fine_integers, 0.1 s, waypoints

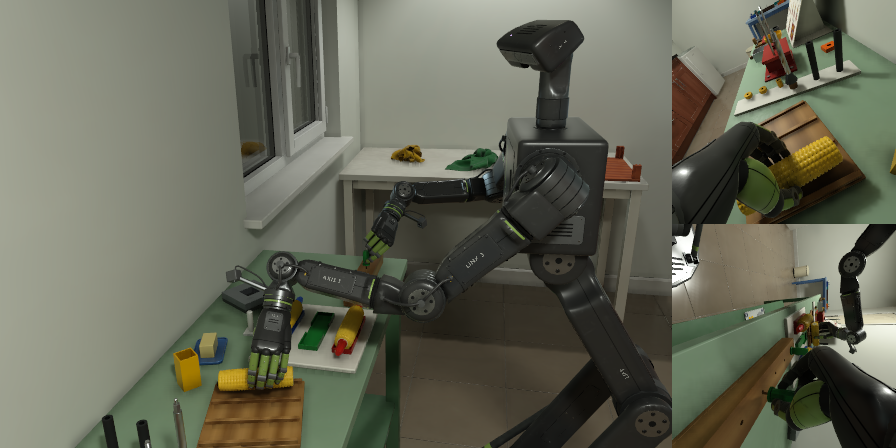R 458 -258 67, 65 18 -74, -25 97 1, 2, tips 15 35 124, 16 61 125, 6 44 69, -9 40 61, -20 39 55. L 605 337 52, 23 4 -97, 19 -98 0, 37, tips 17 -20 125, 21 -72 126, 4 -72 126, -12 -72 122, -28 -69 109. Base. Camera 231 1324 743, 19 -92 -34, -98 -19 -3
45756,-25782,6739,-3029,23923,1286,213,1502,3525,12415,1622,6125,12520,611,4350,6920,-948,4012,6092,-2038,3884,5485,60496,33690,5186,-30836,-3004,-3660,3741,1651,-1982,12456,2117,-7240,12558,398,-7206,12554,-1236,-7171,12153,-2785,-6949,10915,0,0,0

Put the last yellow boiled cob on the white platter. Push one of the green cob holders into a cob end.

45696,-25754,8040,-3131,23904,1354,0,1806,6283,11221,2042,3425,11309,608,4357,6710,-958,4019,5869,-1985,3879,5440,60384,33424,6599,-30844,-3044,-3680,2275,1758,-4858,11637,2093,-5643,12148,421,-6323,12319,-1216,-6941,12089,-2774,-6833,10910,0,21,-1
